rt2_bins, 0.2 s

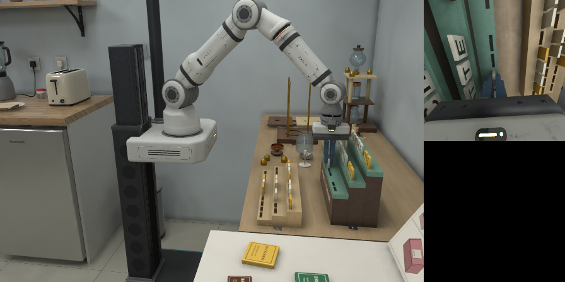R 604 -180 124, 0 0 -100, -100 0 0, 5. Base. Camera 445 -1396 577, -18 93 -31, 98 18 -3

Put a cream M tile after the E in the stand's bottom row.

0 128 129 128 128 128 128 213 128 128 128
